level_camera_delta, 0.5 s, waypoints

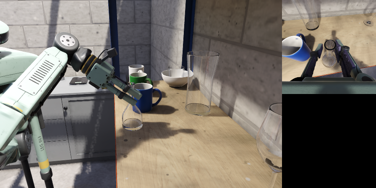R -26 238 599, 81 59 -3, -3 0 -100, 37. Camera 352, 0 37 93, 100 1 0

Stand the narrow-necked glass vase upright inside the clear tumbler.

R500500500500500500463
